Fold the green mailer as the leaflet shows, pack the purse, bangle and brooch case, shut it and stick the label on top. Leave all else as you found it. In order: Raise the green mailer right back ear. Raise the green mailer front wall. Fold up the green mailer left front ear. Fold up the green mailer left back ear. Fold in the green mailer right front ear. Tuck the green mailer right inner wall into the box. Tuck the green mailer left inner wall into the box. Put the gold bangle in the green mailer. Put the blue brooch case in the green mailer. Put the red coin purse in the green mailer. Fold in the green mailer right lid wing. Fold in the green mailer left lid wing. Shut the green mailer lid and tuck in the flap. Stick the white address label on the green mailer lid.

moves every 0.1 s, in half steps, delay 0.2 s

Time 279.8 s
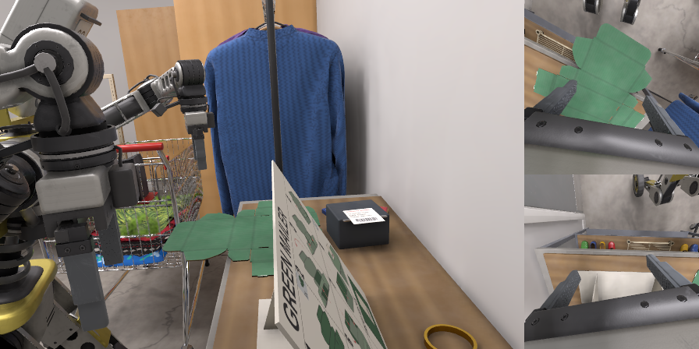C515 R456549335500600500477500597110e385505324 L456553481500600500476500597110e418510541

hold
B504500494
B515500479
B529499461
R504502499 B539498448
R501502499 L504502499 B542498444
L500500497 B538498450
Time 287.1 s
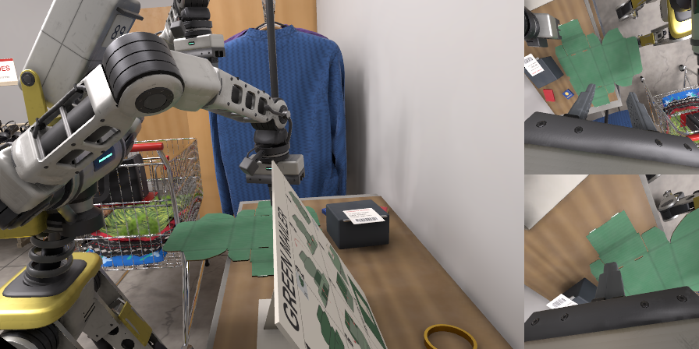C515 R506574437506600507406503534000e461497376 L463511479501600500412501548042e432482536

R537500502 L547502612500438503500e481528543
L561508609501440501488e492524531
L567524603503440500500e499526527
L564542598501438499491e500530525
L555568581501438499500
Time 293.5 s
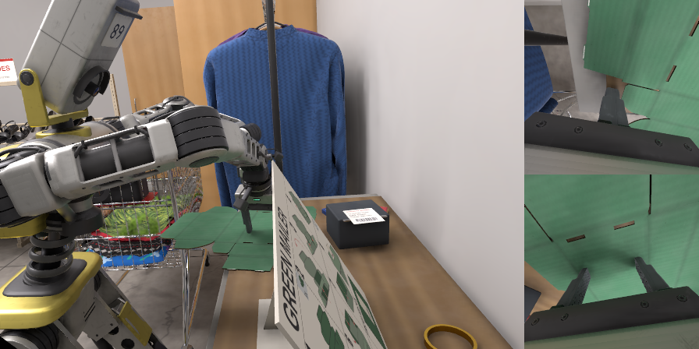C515 R494600478507596525404500527075e472522399 L486600536502600507476507403000e426527568

L497506483e503508500
L498502484e503510500
L500496492
L500488492496500501500
L498480490493500502500
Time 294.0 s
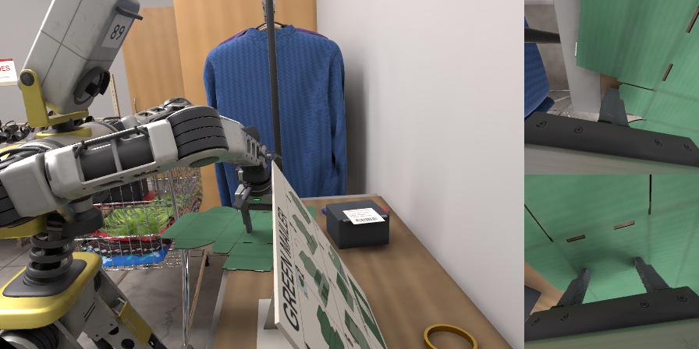C515 R494600478507597525404500527075e472522398 L486601534502600508477508403000e427528568

L500476486489500503500
L497474480485500505500
L495474473482500505500
L494480463479502505500
L489492445476502508500
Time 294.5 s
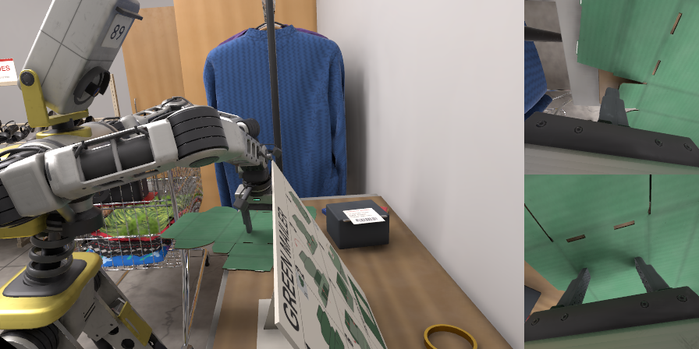C515 R494600478507597525404500527075e472522398 L485595532501600501477501403000e425528569

L486504428473502508500
L486516428475500506500
L488522438476500505500
L491530455479500505500
L495532470483500503500
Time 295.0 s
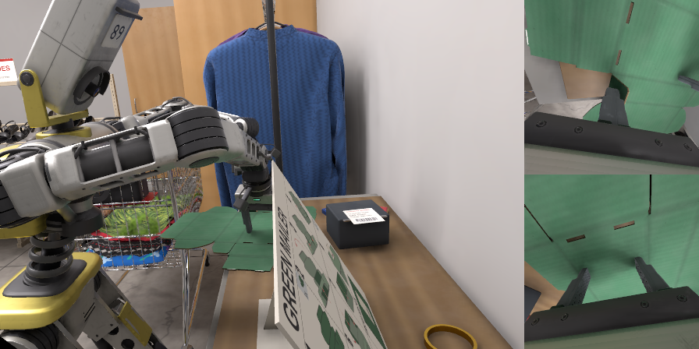C515 R494600478507596525404500526075e472522398 L482594517496598481477481405000e426528568

L500526486
R501522496497500500497 L503516494499500501500
R511502474493498502500 L512494487507500501500e524484487
R523482447486498500470 L521478476517500503535
R541468434484500499500 L531474468521500504500
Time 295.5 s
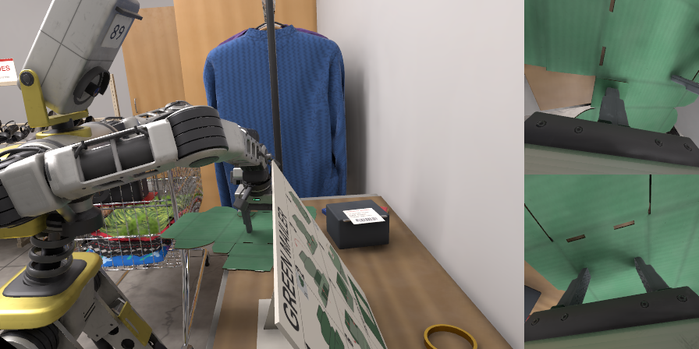C515 R494600477507597525404500526072e472522399 L481599511493596473478472407000e428531568

R550466440484500499472e497480486 L536478468520502502540
R564486454483498500500e499498504 L540494472520502502535
R576502465483498500483e503520525 L543508475521502501500
R580514472483498500500e502532541 L543518478521500501500
R579518476484498499500 L541526484520500502500
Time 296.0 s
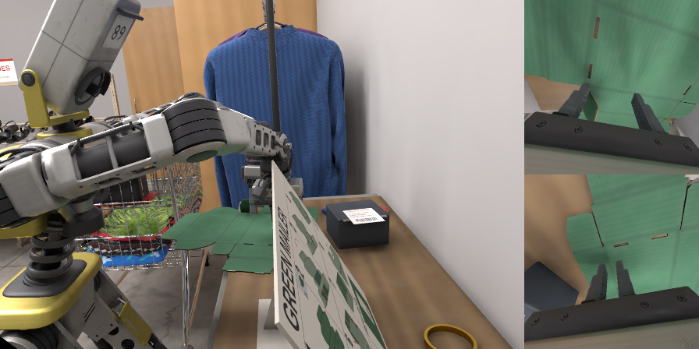C515 R507594463506599510403504525002e472519395 L490595503491599491477489403070e442524558

R563516480487500499500 L525540491513500501500
R546512486490500499500 L508550497
R525504494 L499536501
hold
R507506498
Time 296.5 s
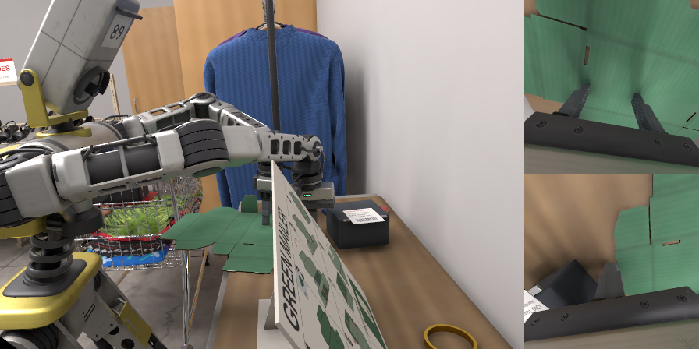C515 R523597457506600499403506523000e472528406 L496600500491600503477500403070e453524547

hold
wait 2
R506504503
R509504503
hold
R504504501
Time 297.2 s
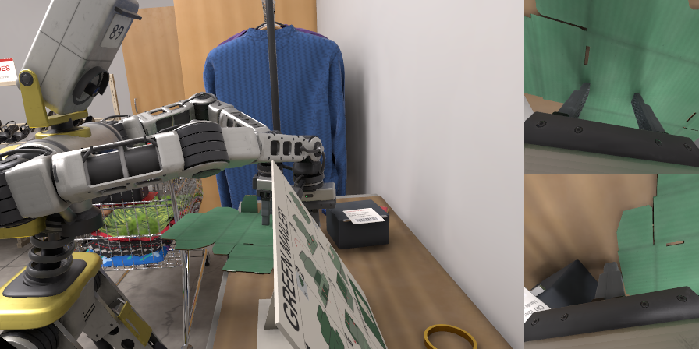C515 R524598457507600499403507523000e471529407 L496600500491600503477500403070e453524547

hold
hold
R503514491500502500500 L499538501
R501524484500504500500 L499540501503500503500
R501524487 L499542501503496503500
R500516497499500501500 L499542501503492503500
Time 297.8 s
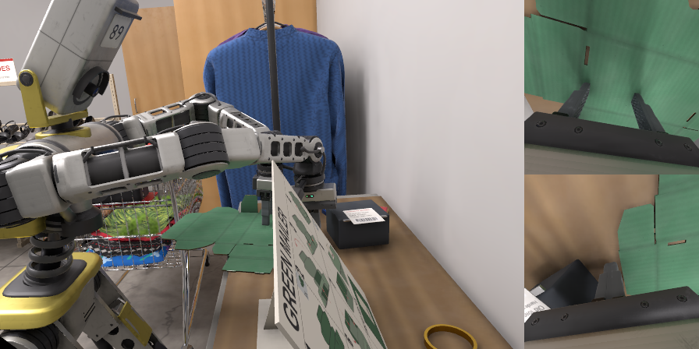C515 R524598457507600499403507524000e472530406 L496600500491600503477500403070e453524547

R496510501 L499542501503490503500
R489508503
R485508505
R486506506
R489498506
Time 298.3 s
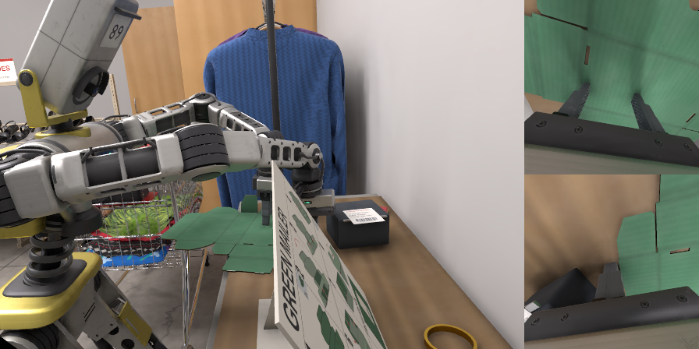C515 R523601455508600498403508525000e472530404 L496600500491600503478501402070e453524547

R489488506
R486482506
R482480507e497478497
R480482509e496476499
R485488507
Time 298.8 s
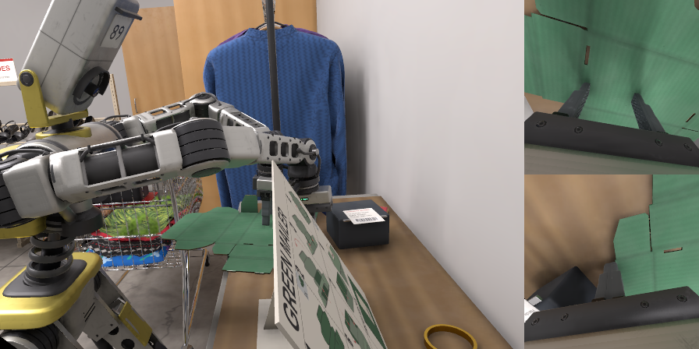C515 R522598455509600498404509525000e472527402 L496600500491600503478501402070e453524547

R501506501
R520522497
R521532498
R514534500
R497526503
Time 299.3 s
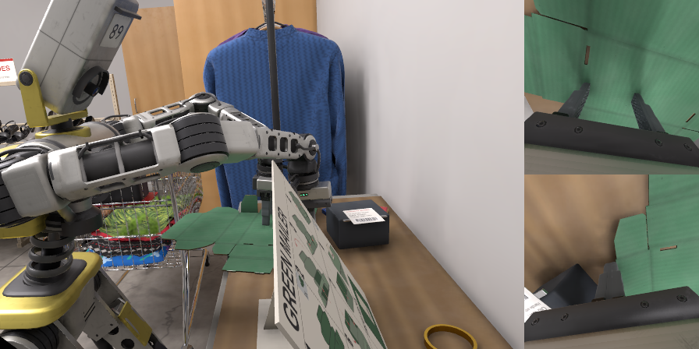C515 R522597455508600498403508525000e472527403 L496600500491600503478501402070e453524547

R487512504
R486500506
R489494506
R487488504500500506500
R487484504502500510500
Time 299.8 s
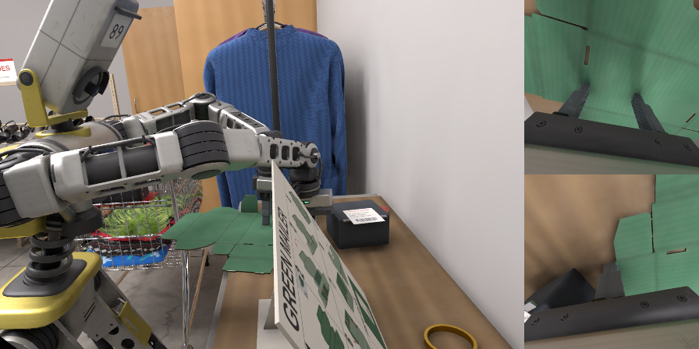C515 R522600455508600498404508525000e472529403 L496600500491600503478501402070e453524547

R486484506503500514500
R482484505506500517500
R475482506507500521500
R469484506509498522500
R463490509507498515500
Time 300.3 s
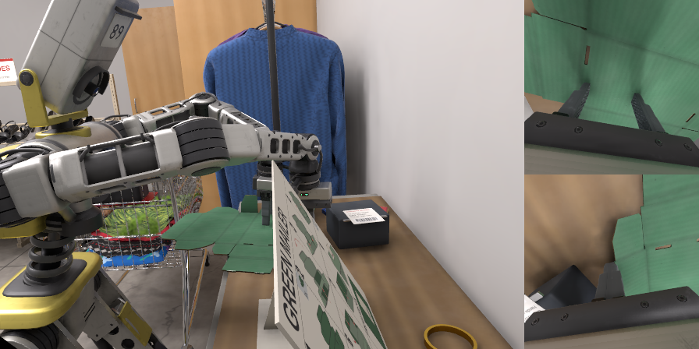C515 R520596456502600501403502526000e472527402 L496600500491600503478501402070e453524547

R458496509e498480476
R452502509501500504500e498474476
R451508511501500501500
R455510512
R456514511501500501500 L499542501503494503500
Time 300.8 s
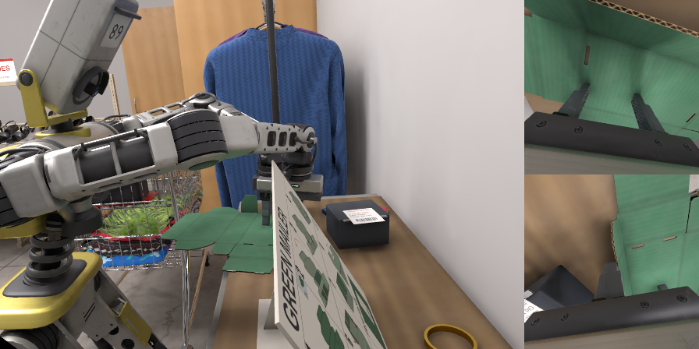C515 R511590458495600506403493525000e472523398 L496600500491600503478501402070e453524547

R461520509 L499540501500498503500
R470524508 L499538501500502503500
R479522505500500503500
R485518505
R489516503
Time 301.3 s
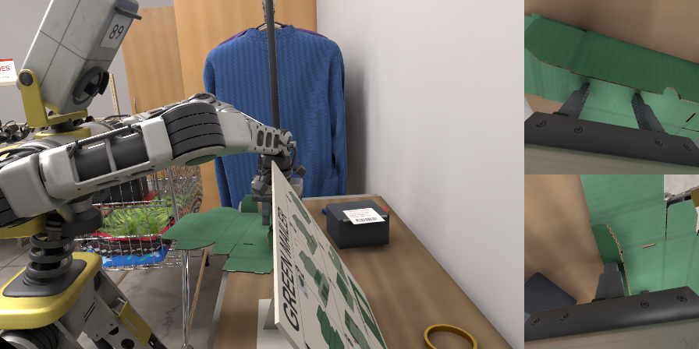C515 R501593460496600508403494525000e472521394 L496600500491600502478500402070e453524548

hold
R493512502
hold
hold
hold
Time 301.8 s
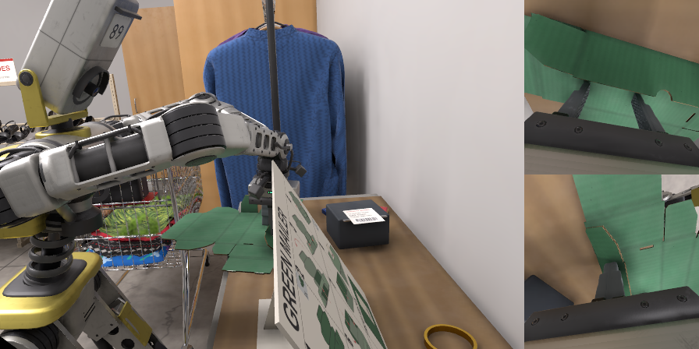C515 R500594460497600509403495526000e472521393 L496600500491600502478500402070e453524547

hold
hold
hold
hold
hold
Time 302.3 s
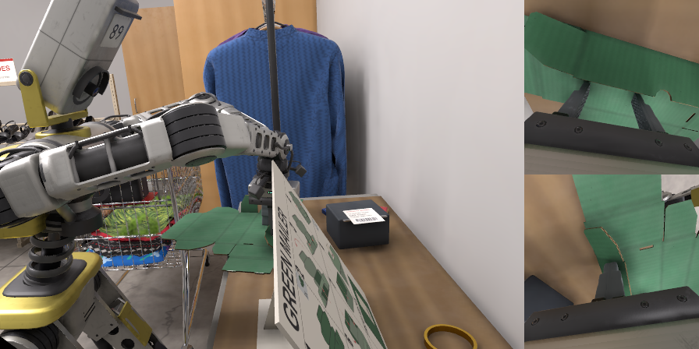C515 R500594460497600509403495526000e472521393 L496600500491600502478501402070e453524547

R500508497497498503500
R529490481489498497500
R563476458479498491500e493480519
R572490439481500493500e496490501
R554514435490500499500e502506480
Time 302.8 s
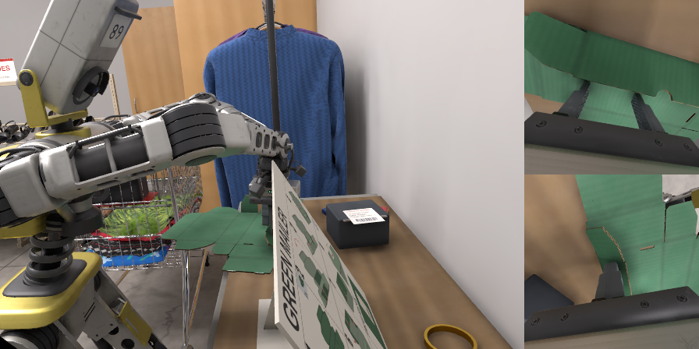C515 R502593459498600505403496525000e472520394 L496600500492600502478500402070e453524547

R512532453499500501500
R471532484503500503500
R449514507507500501500
R448494517511500500500
R460488536513500498500e494480489
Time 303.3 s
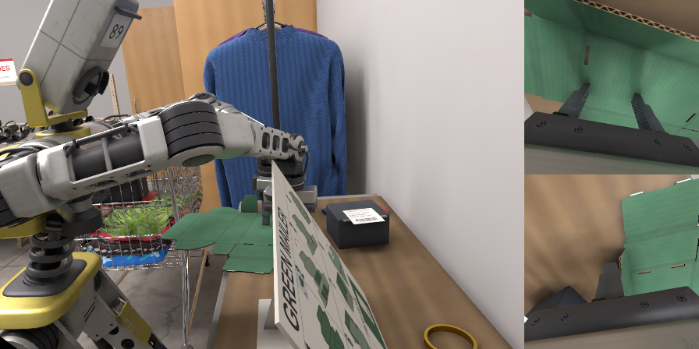C515 R509595447500600499403501525000e472520389 L496600500492600502478500402070e453524548

R476484557514500497500e497488514
R498488565510500498500e499498533
R518496556507500501500e502510541
R532504545506498500500
R537514533
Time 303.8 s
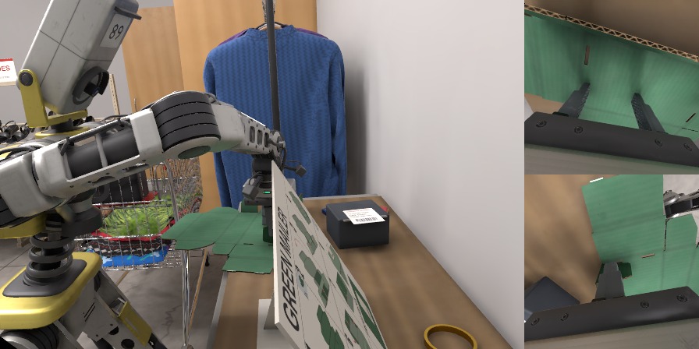C515 R500592457503600509403501525000e471516389 L496600500492600502478501402070e453525547

R536518521503500500500
hold
R480484495496500501500
R436458486492500503500
R412454476489500503500e482436469
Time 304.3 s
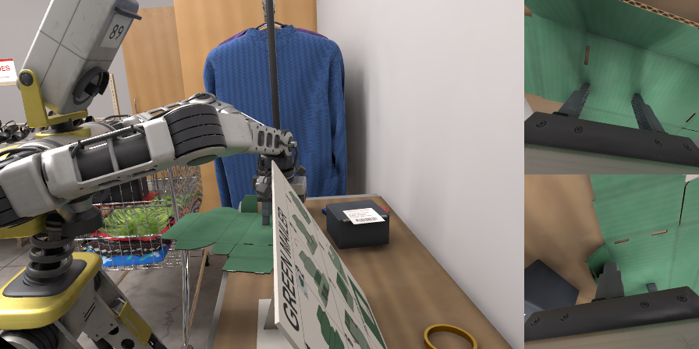C515 R506593464503599512403500525000e472521396 L496600500492600502478501402070e453524547

R406468465487500504500e480438469
R406494454487500504500
R408518448487500504500
R417548453487502504500
R429566462489502506500e501502501
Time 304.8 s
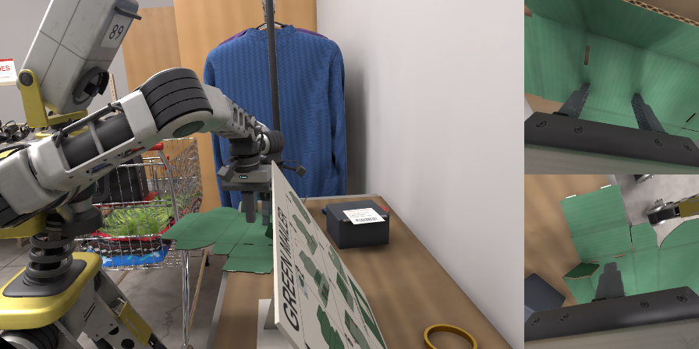C515 R484584457501600503403501524000e468508389 L496600500492600502478500402070e453525547

R449568473490500504500
R470556485
R490542496496500501500
R501526504
R507514513
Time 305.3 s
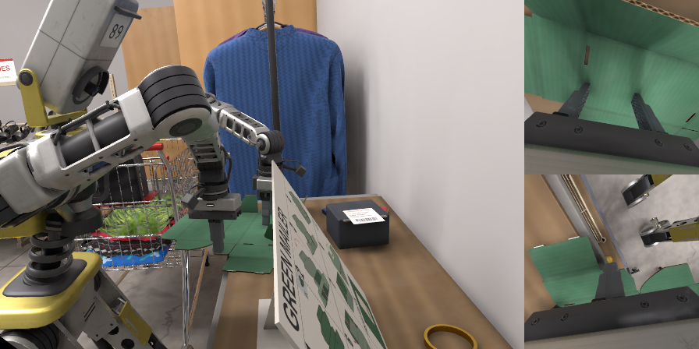C515 R467598448499600494403501525000e468508388 L496600500492600502478500402070e453524547

R509506517
R507498515
R507492513
R507484515504500501500
R507478515508500500500
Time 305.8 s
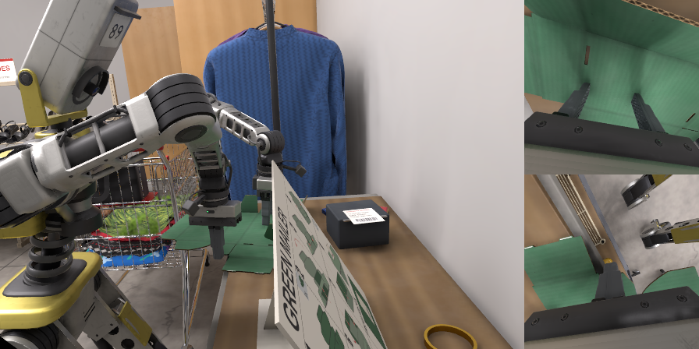C515 R466601449499600492403501525000e469511392 L496600500492600503478501402070e453524548

R509474520513498498500
R510474524517498497500
R511476532520500497500e493486485
R515480542523500494500
R518490553523500494500
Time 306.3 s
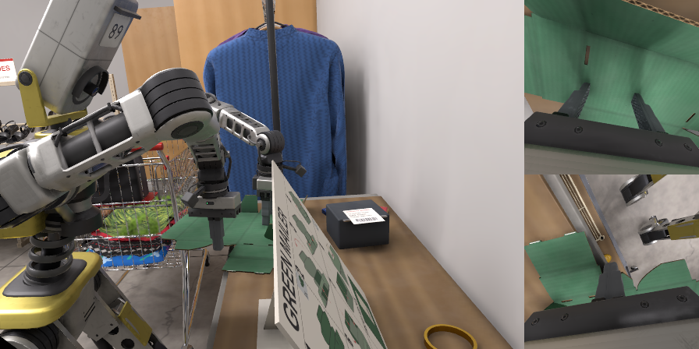C515 R467596451499600497403500525000e468508388 L497600500492600502478501402070e453524548

R521498565524500495500
R521512570524500495500
R520522563521500495500
R515530548520500497500e507518515
R513532529517500497500
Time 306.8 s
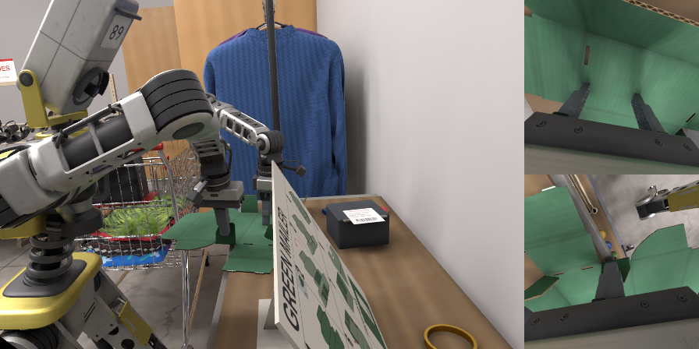C515 R470593465505598518403500525000e469510390 L497600500492600502478501402070e453525548

R509522514
R506512506
hold
hold
hold
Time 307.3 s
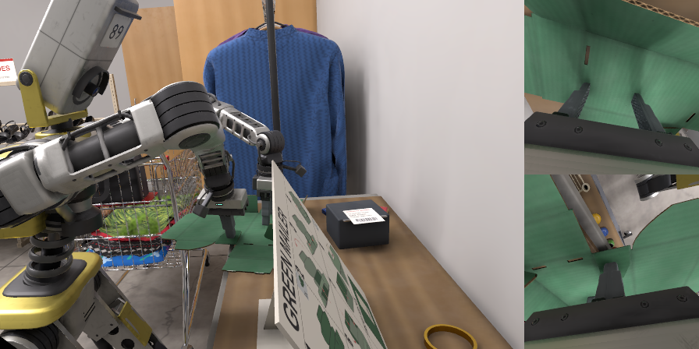C515 R472599472507596528403500525000e470513393 L497600500492600502478501402070e453524547

R501474490492500503500
R500444477482500505540
R499432472479500505540
R501440470480500506540
R505468474486500506540
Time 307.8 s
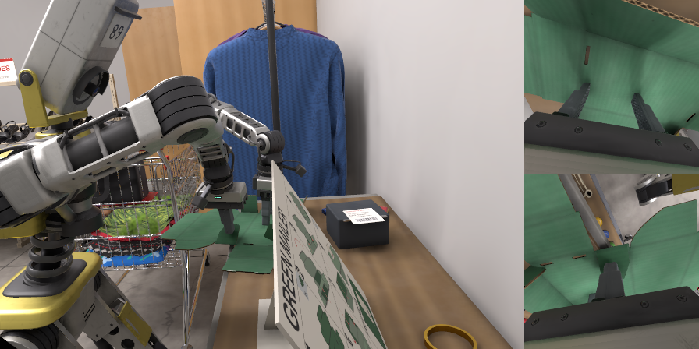C515 R472593470506597522403500525003e469510392 L497600500492600502478501402070e453524547

R508502483493500504540
R508538491497500503528e504510504
R510560496
R510564498
R511552500
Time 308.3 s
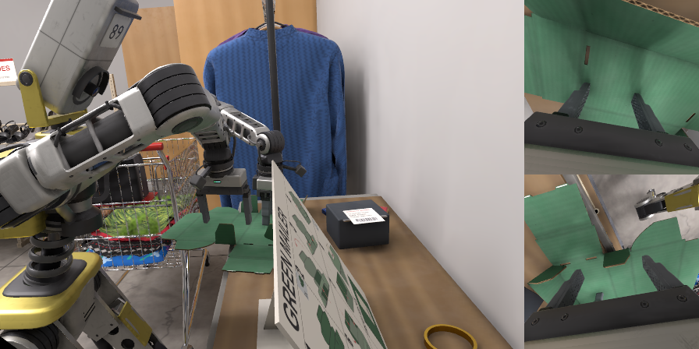C515 R472587464503599512403500525100e468507390 L497600500492600502478501402070e453524547

R518526498
R523500497
R527476495500500497500
R527464495499500496503
R538458492496502487500e486464497
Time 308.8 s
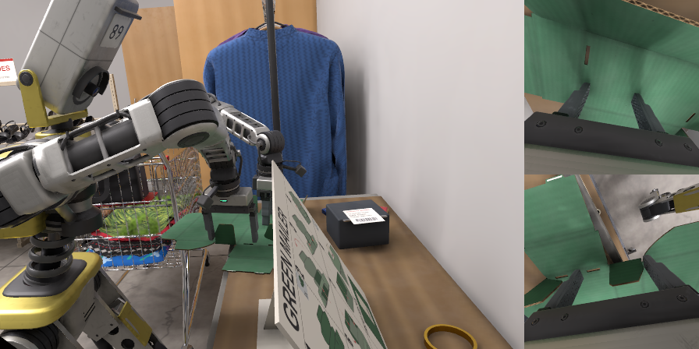C515 R475597463503599512403500525100e470513391 L497600500492600502478501402070e453524547

R545460491494502480500
R552466489495500479500
R558478486497500483500
R559492485497502492500
R554506488499502501500
